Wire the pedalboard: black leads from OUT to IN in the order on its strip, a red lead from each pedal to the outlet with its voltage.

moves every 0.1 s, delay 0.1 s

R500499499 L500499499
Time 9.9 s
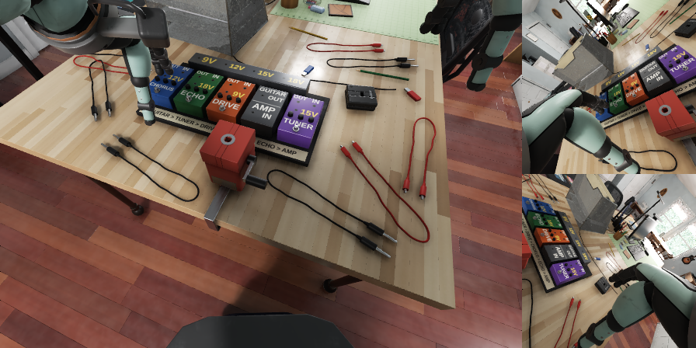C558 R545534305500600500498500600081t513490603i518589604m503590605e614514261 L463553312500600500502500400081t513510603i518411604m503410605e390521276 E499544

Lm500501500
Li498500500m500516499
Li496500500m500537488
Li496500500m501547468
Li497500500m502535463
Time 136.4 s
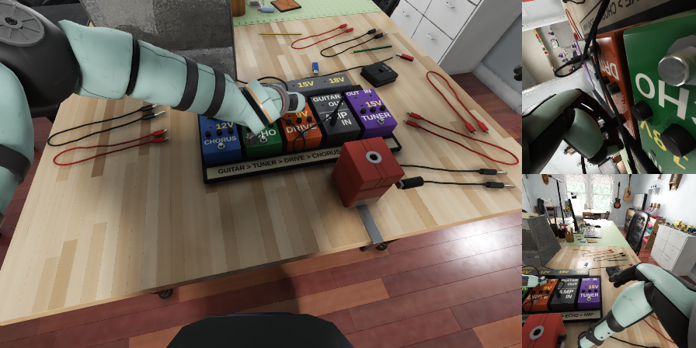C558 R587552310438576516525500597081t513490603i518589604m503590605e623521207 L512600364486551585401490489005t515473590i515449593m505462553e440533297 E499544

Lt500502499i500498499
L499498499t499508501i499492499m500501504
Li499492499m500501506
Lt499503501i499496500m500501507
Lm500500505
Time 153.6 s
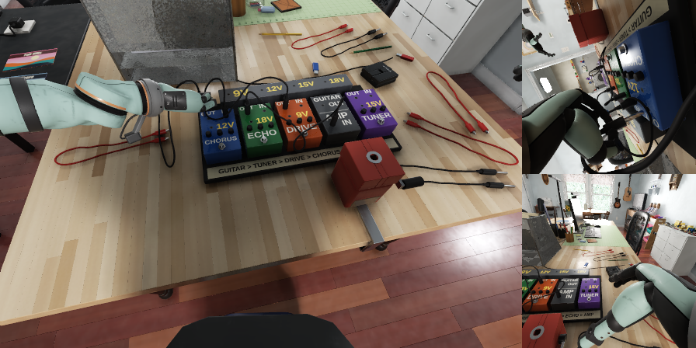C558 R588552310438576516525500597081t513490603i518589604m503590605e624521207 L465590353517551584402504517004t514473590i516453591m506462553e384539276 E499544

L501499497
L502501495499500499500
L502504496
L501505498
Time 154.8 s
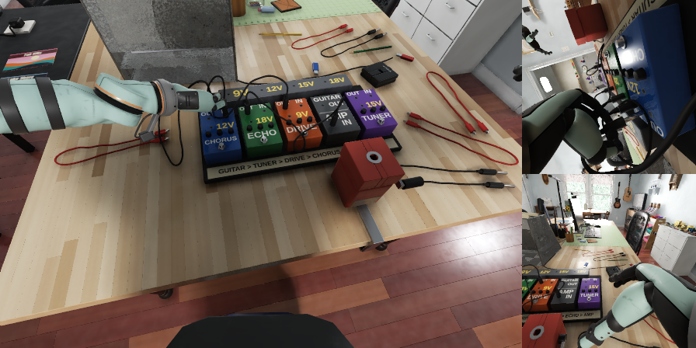C558 R588552310438576516525500597081t513490603i518589604m503590605e624521207 L470592356518552584402505517004t514473590i516453591m506462553e388541280 E499544

L494494496
L492494496t503491497
L493494496
L494495497
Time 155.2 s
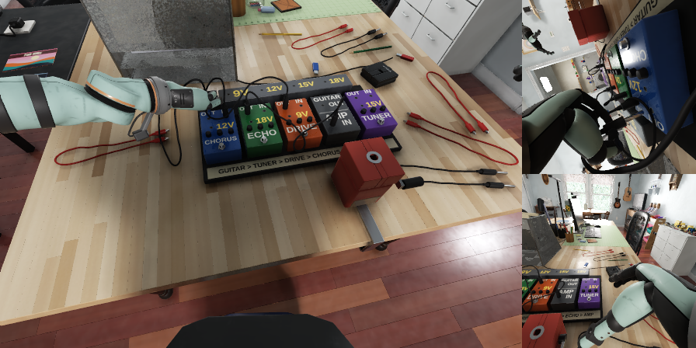C558 R588552310438576516525500597081t513490603i518589604m503590605e624521207 L468590355517552584402505517004t514473590i516453591m506462553e387539278 E499544

L496497498
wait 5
L499498499
hold
hold
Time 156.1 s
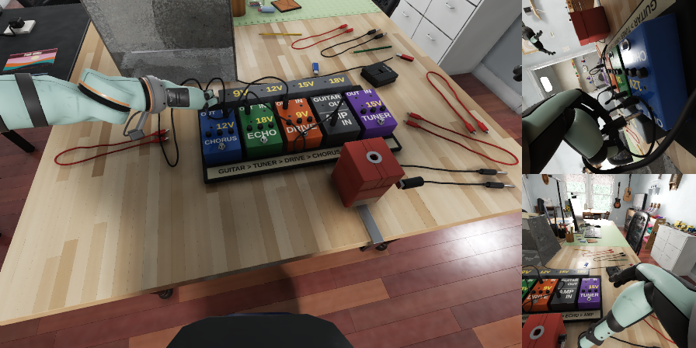C558 R588552310438576516525500597081t513490603i518589604m503590605e624521207 L466589354518552584402505517004t515474591i516453591m506462553e386538277 E499544

hold
Ri499500500m500494500
Ri498500500m500472495
Ri496500500m501453477
Ri496500500m502457464
Rm503476467
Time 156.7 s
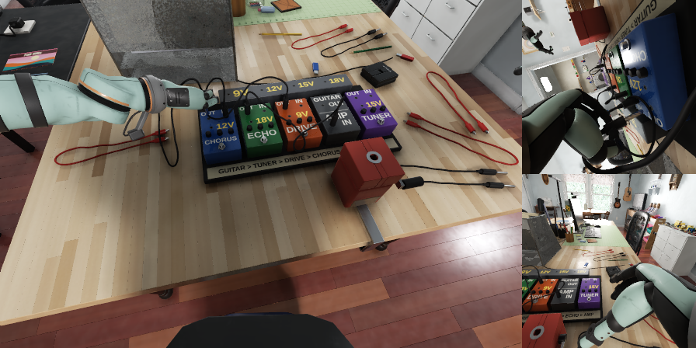C558 R588552310438576516525500597067t513490603i515589604m502551592e624521207 L466589354518552584402505517004t515474591i516453591m506462553e386538277 E499544

hold
Rm500498492
Rm500499495
R499498499t500502501i500497501m500500496
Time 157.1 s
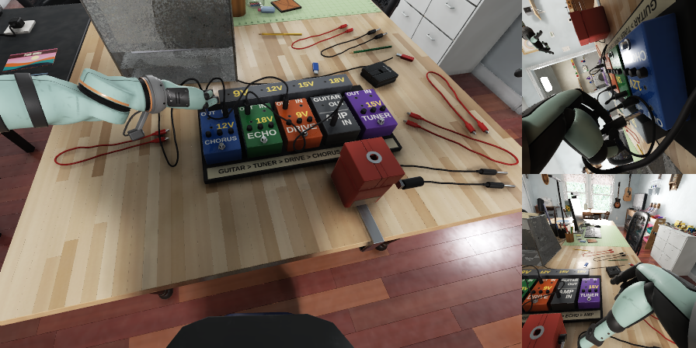C558 R588552310438576516525500597060t513489603i513588604m505536565e624521207 L466589354518552584402505517004t515474591i516453591m506462553e386538277 E499544

R495499502500499499500t500508501i500492499
R490500505t500510498i500488493
R482501511500498498500t500512494i500488489 L499499499
R474503516500496497500i500490488
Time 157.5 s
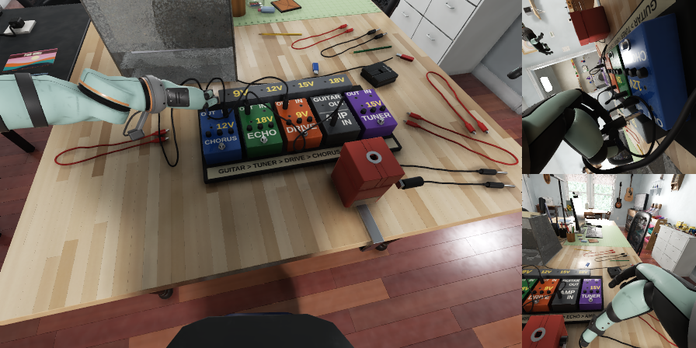C557 R585553312438577516524500597047t512496603i513575601m505536562e624521209 L466589354518552584402505517004t515474591i516453591m506462553e386538277 E499544

R467504522500495496500i500490492
R462505526500494495500t497497492i501490497
R459505527500494495500
R458505528501494495500t499499488i501495500
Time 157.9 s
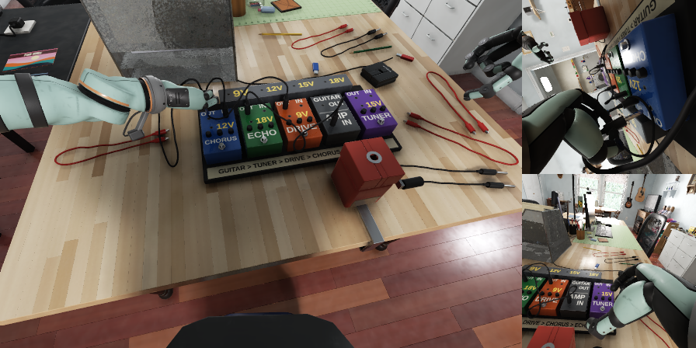C558 R570555323443581510516499599029t514508601i514563592m505536562e626521226 L466590354517552584402505517004t515474591i516453591m506462553e386538277 E499544

R458505527501494495500t499507492i500496500
R458505527501494495500t500511495e486509556
R458505528501494495500t501510498e480506555
R458505528500494495500t500505499e476505552
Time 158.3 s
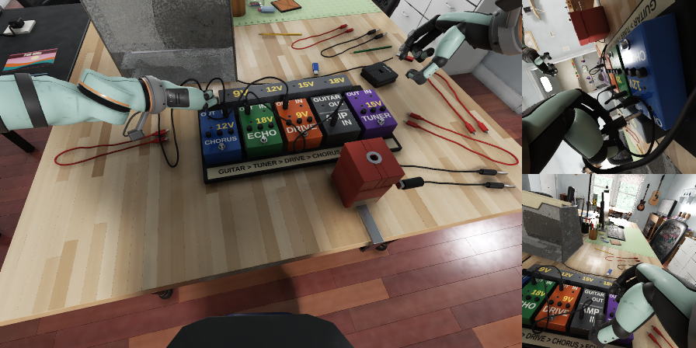C558 R552559335448585505506498600020t513514591i514558592m505536562e623526250 L466590354517552584402505517004t515474591i516453591m506462553e386538277 E499544

R458506527500494495500
R458506527501494495500t500502500
R459505528501494495500
R459505528501494495500t501504499i501494498m500500499 L500498498
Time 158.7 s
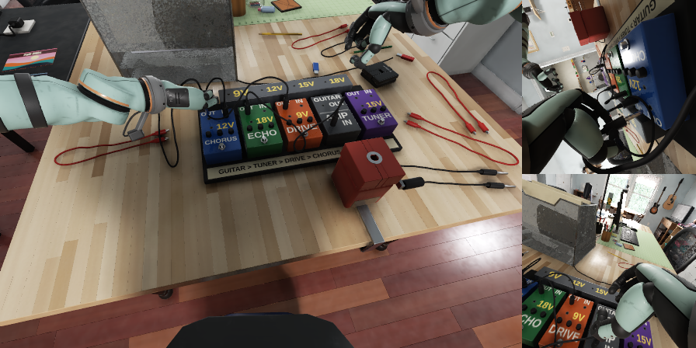C558 R534562348455589499496499600016t513519591i514558592m505536562e611528271 L466590354517552584402505517004t515474591i516453591m506462553e386538277 E499544

R459506527501494495500t500501500i500500499m500500501
R460506527501495495500t501501500i500501500m500500501
R463507525501495495500
R468509521501495495500
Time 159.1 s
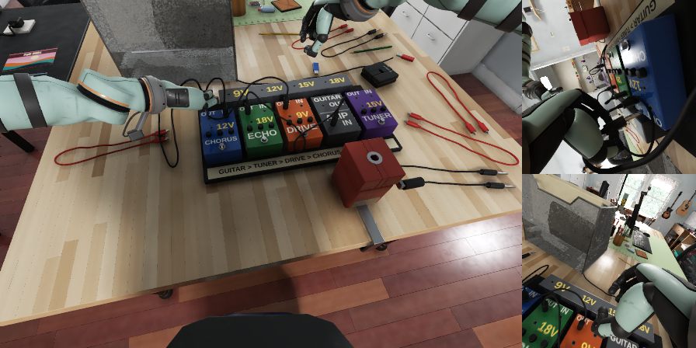C558 R516565360462592495487500599013t514521591i514557591m505536563e594530287 L466590354517552584402505517004t515474591i516453591m506462553e386538277 E499544

R477511516501497497500
R485510511501498498500
R493507505 Lt500491496
R499505501
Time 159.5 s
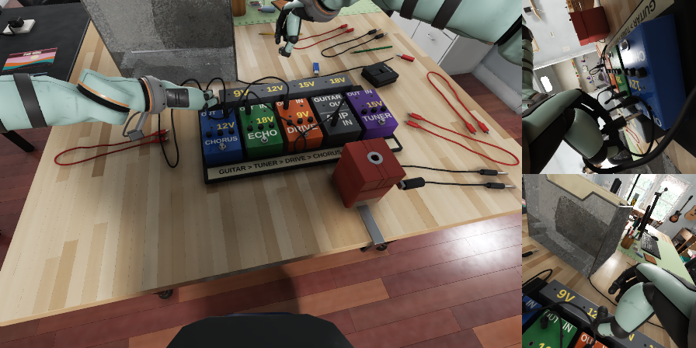C558 R506571367466594494482500598013t515521591i514558591m505536563e580532295 L466590354518552584402505517004t515474591i516453591m506462553e386538276 E499544

hold
R501500498
hold
hold
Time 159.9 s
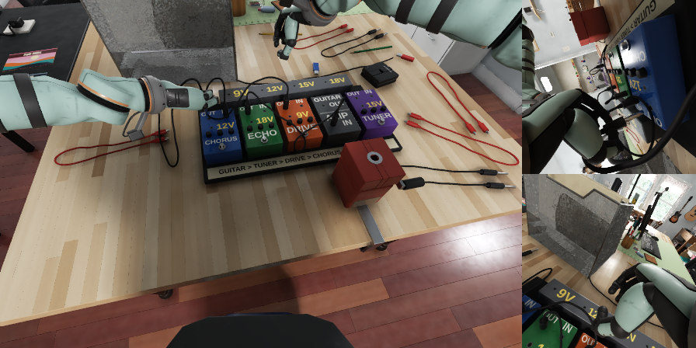C558 R506572367466594494482500598013t515521591i514558591m505536563e580533295 L466589354518552584402505517004t514473590i516453591m506462553e386538277 E499544

hold
hold
R501497498
hold
R501497498
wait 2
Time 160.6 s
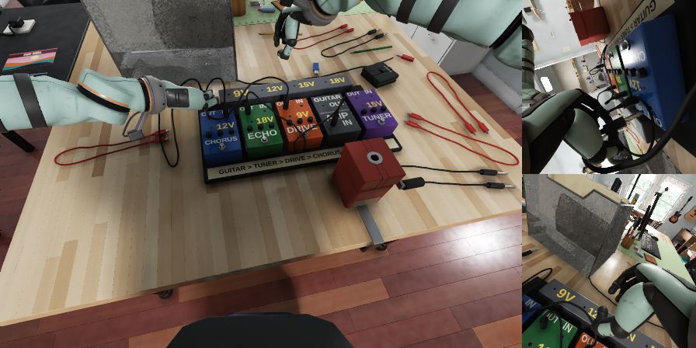C558 R506571367466594494482500598013t515521591i514558591m505536563e580533295 L466590354518552584402505517004t514473590i516453591m506462553e386538277 E499544

R497503498
R492510498
R486518498
R481524498
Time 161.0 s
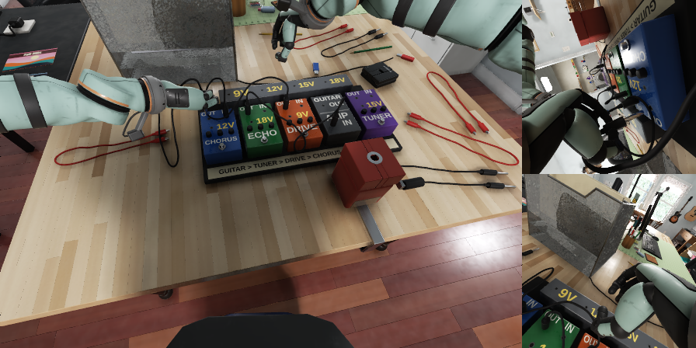C558 R505574367466594494482500598013t515521591i514558591m505536563e579534295 L466589354518552584402505517004t514473590i516453591m506462553e386538277 E499544

R481526498
R484524497
R490520497
R495516498
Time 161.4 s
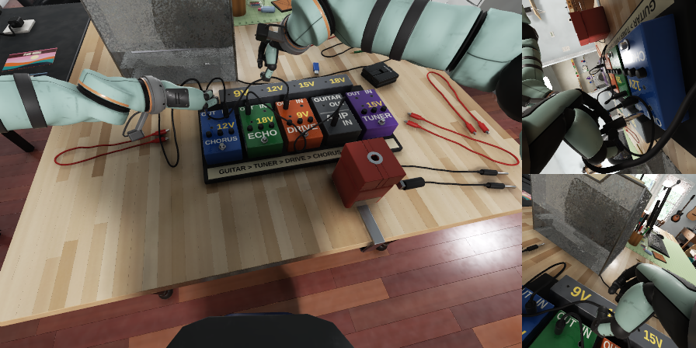C558 R496586366467594494482500598013t515521591i514558591m505536563e573541298 L466590354518552584402505517004t514473590i516453591m506462553e386538276 E499544

R498511498
R500506498
hold
hold
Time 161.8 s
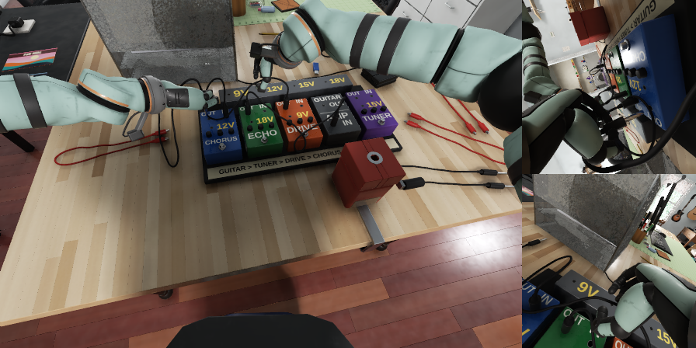C558 R495591366466594494482500598013t515521591i514558591m505536563e572543298 L466589354518552584402505517004t514473590i516453591m506462553e386538276 E499544

Rt500503500i500497500
Rt500505500i500495500
R501499499
Ri501495500
Rt500502500i501495500
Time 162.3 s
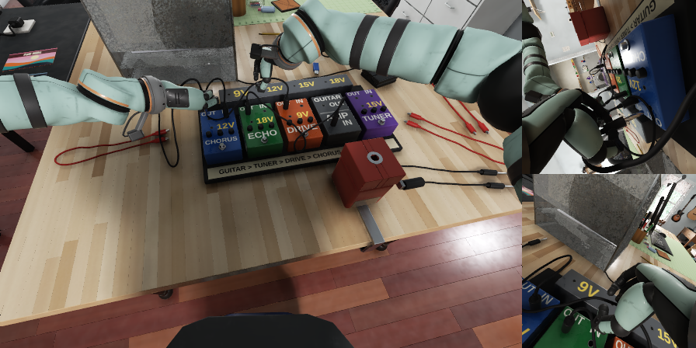C558 R495591366466594494482500598008t515525591i515554592m505536563e572543298 L466590354518552584402505517004t514473590i516453591m506462553e386538277 E499544

Ri501495500 Lt502491497
Rt500502500i500495500
Rt500503500i500495500
Ri500495500
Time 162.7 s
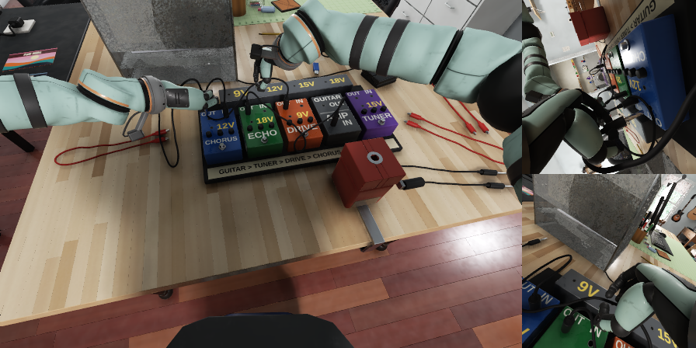C558 R495591366466594494482500598002t515527591i515547592m505536563e572543298 L466590354518552584402505517004t515474591i516453591m506462553e386538277 E499544

Rt500504500i501495500
Rt500504500i501495499
Rt500505499i501495498
Rt500505499
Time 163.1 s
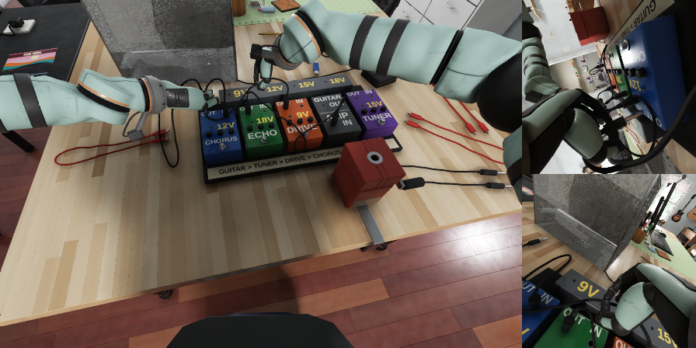C558 R495591366466594494482500598000t515530592i516543593m505536563e572543298 L466590354518552584402505517004t515474591i516453591m506462553e386538277 E499544

Rt500501499i500498499
Rt500504497i500496497m500500499
Rt500506496i501493495m500500497
Rt501508496
Rm500500497
Rm500500497
hold
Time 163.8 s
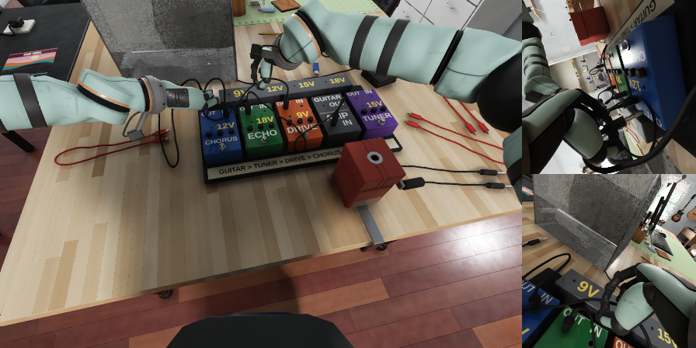C558 R495591366466594494482500598000t516531591i519542592m505537559e572543298 L466590354518552584402505517004t515474591i516453591m506462553e386538277 E499544

Rm500500497
hold
R502496499m500500497
R504493500
R508490501m500500498
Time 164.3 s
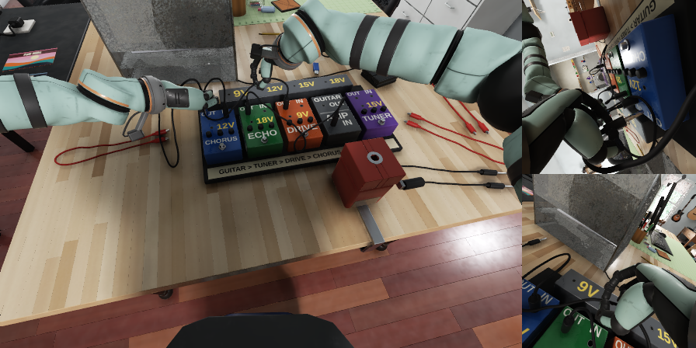C558 R495591366466594494482500598000t516531591i519542592m505537556e572543298 L466590354518552584402505517004t515474591i516453591m506462553e386538276 E499544

R511487503m500501498
R512485503
R513484504
R512485504
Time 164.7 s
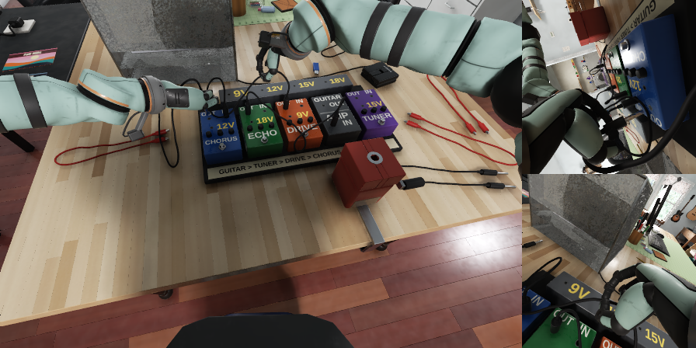C558 R499586368466594494482500598000t516531591i519542592m505537553e574540297 L466589354518552584402505517004t515474591i516453591m506462553e386538277 E499544

R511486503
R509489502
R506492501
hold
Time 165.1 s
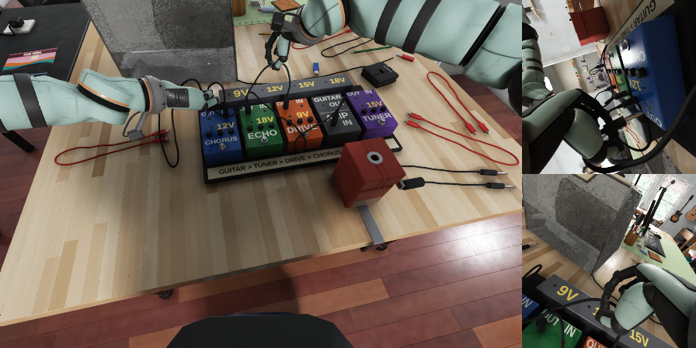C558 R504581370466594494482500598000t516531591i519542592m505538553e576538297 L466590354518552584402505517004t515474591i516453591m506462553e386538277 E499544

hold
hold
L499502496501500502500
L498505495501500503500
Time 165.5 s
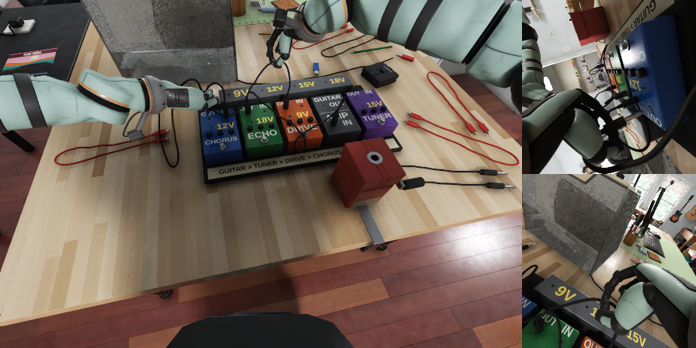C558 R504580370466594494482500598000t516531591i519542592m505538553e576538297 L466590354518552584402505517004t515474591i516453591m506462553e386538277 E499544

R501498498 L500504497
L503502500500500501500
L504502502
L504502502
